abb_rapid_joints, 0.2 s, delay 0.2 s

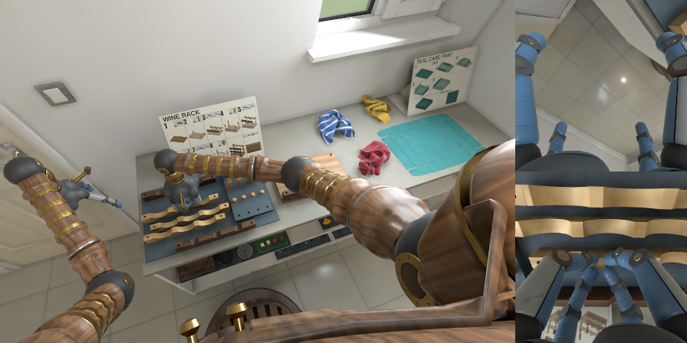R joints 9 46 -80 79 45 -90 20, 604 116 62, -1 -1 -100, 69 72 -1, 18, tips 0 -19 179, 18 0 179, 0 18 179, -19 -1 179. L joints 17 22 8 91 -3 -113 64, 638 481 124, 0 0 -100, 0 -100 0, 195, tips 0 110 179, 110 0 179, 0 -110 179, -110 0 179. Torso joints 549. Base. Head -18 56. Camera 105 -19 941, 53 -17 -83, -30 -95 0
T_ROB_R: MoveAbsJ [8.5,46.2,-80.1,78.7,45.2,-89.8,20.3], vmax, fine, tool0;
T_ROB_R: g_MoveTo 17.5;
T_ROB_R: Set_thumb [0.0,-18.6,178.9];
T_ROB_R: Set_index [18.4,0.1,178.8];
T_ROB_R: Set_middle [0.1,18.5,178.8];
T_ROB_R: Set_ring [-18.5,-0.7,179.0];
T_ROB_L: MoveAbsJ [17.3,22.2,8.0,90.8,-3.3,-112.7,64.0], vmax, fine, tool0;
T_ROB_L: g_MoveTo 195.4;
T_ROB_L: Set_thumb [0.0,109.8,178.8];
T_ROB_L: Set_index [109.7,0.0,178.9];
T_ROB_L: Set_middle [0.0,-109.7,178.8];
T_ROB_L: Set_ring [-109.8,0.0,178.8];
Set_torso [548.7];
Set_base [0.0,0.0,0.0];
Set_head [-17.6,56.1];

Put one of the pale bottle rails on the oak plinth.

T_ROB_R: MoveAbsJ [7.3,47.1,-79.0,79.2,45.9,-90.8,21.2], vmax, fine, tool0;
T_ROB_R: g_MoveTo 46.9;
T_ROB_R: Set_thumb [0.0,-35.1,178.8];
T_ROB_R: Set_index [34.5,0.1,178.6];
T_ROB_R: Set_middle [0.0,32.2,178.7];
T_ROB_R: Set_ring [-34.9,1.1,178.7];
T_ROB_L: MoveAbsJ [17.2,22.2,8.0,91.1,-3.3,-112.9,64.0], vmax, fine, tool0;
Set_base [-0.1,0.0,0.0];
